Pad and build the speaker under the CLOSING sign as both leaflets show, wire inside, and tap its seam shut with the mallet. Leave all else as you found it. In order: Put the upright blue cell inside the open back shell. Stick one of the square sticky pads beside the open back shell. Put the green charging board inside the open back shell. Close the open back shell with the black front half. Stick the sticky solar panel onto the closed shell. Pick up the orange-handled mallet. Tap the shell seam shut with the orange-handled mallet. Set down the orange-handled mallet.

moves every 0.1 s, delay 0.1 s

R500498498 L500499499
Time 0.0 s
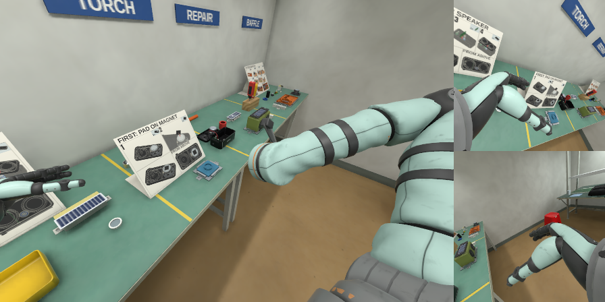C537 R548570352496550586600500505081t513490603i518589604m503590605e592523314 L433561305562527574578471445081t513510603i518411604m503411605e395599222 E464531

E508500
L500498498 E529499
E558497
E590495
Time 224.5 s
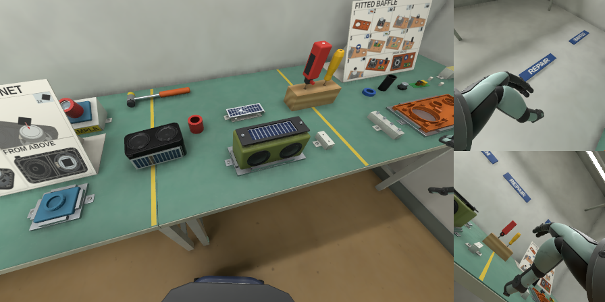C553 R614579301476557578484418555081t513479597i518600598m503600599e624557182 L434506335527557577481582446039t512486604i518435605m504435605e366536243 E502537

B537447501
B535451501
B533455500
B529459500
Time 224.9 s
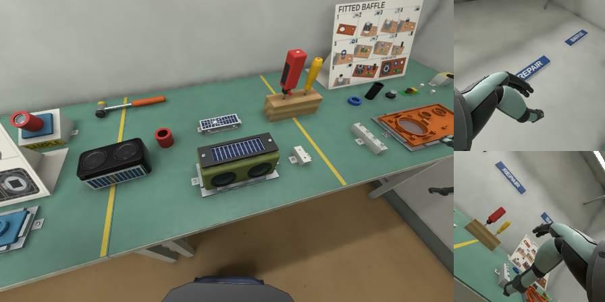C553 R614579300476557578484418555081t513479597i518600598m503600599e624557181 L434506334527558577481582446039t512486604i518435605m504435605e365536243 E502537

B524465501
B519473501
B514481500
B508489500
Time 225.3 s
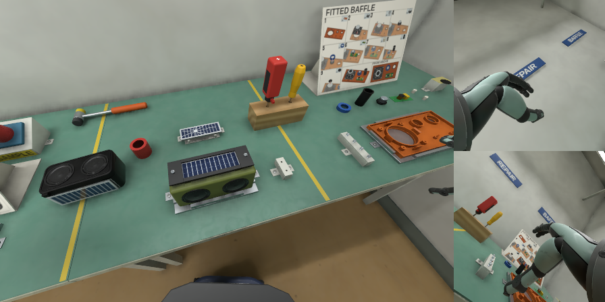C553 R613579300476557578484418555081t513479597i518600598m503600599e625557182 L434506334527558577481582446039t512486604i518435605m504435605e366536243 E502537

hold
hold
hold
hold
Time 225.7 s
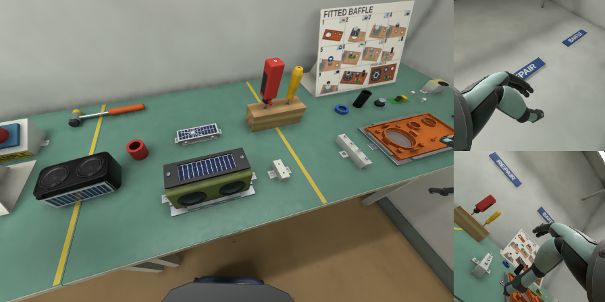C553 R614579300476557579483418555081t513479597i518600598m503600599e627557183 L434506334527557577481582446039t512486604i518435605m504435605e369536245 E502537

hold
hold
hold
hold
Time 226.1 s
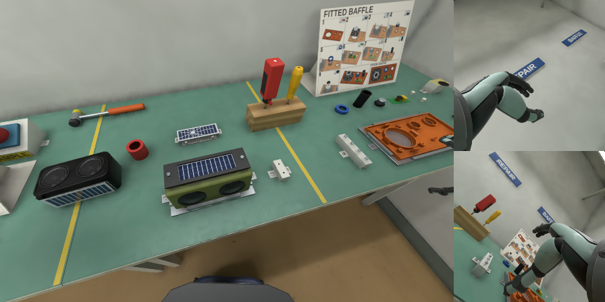C553 R614579301476557578484418555081t513479597i518600598m503600599e627557183 L434506334527557577481582446039t512486604i518435605m504435605e368536245 E502537

L494508504497497501500
L489518511493494502500
L484527517490492504500
L481534521487490505500
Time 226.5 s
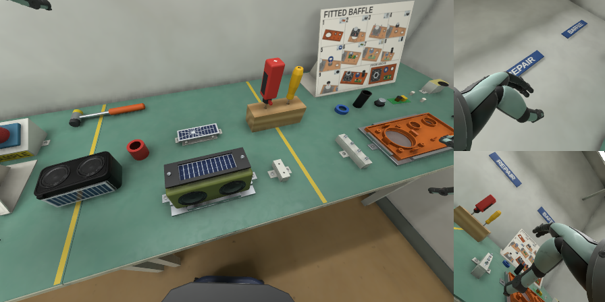C553 R614579301476557578484418555081t513479597i518600598m503600599e627557183 L431513338521563574483577439039t512486604i518435605m504435605e369535245 E502537

L479537522486489505500
L478537522486489505500
L478537523486489505500
L479537523486489505500
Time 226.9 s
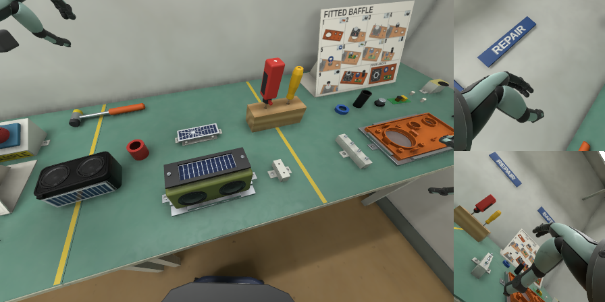C553 R614579301476557578484418555081t513479597i518600598m503600599e627557183 L421530348505579561489561422039t512486604i518435605m504435605e370536250 E502537

L479537523486489505500
L479537523486488506500
L480538524486488506500
L480538524486489505500
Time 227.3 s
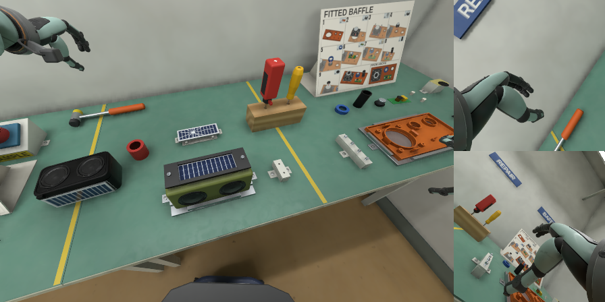C553 R614579301476557578484418555081t513479597i518600598m503600599e627557183 L411548359489590542499542409039t512486604i518435605m504435605e374543260 E502537

L479538524486489505500
L479537524487489506500
L478538524487489506500
L479539524487488505500
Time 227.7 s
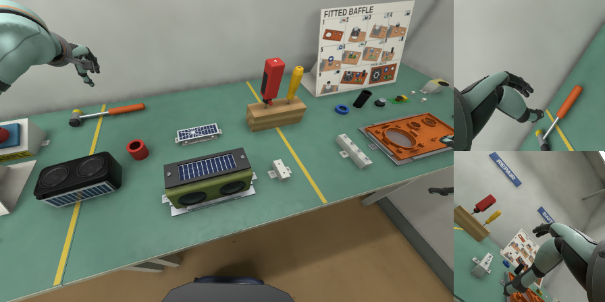C553 R614579300476557578484418555081t513479597i518600598m503600599e627557183 L401566369477596519512522403039t512486604i518435605m504435605e381549272 E502537

L479538525487488506500
L480538524487490506500
L485537517490492504500
L490535510494495503500
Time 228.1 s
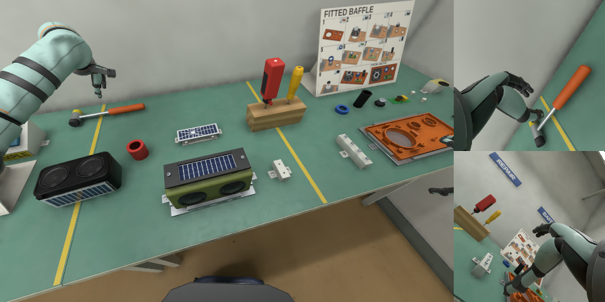C553 R614579300476557578484418555081t513479597i518600598m503600599e627557183 L392583379469595494527503404039t512486604i518435605m504435605e394553285 E502537

L494529504498497502500
L498523500500499501500
L500515499
L500508499
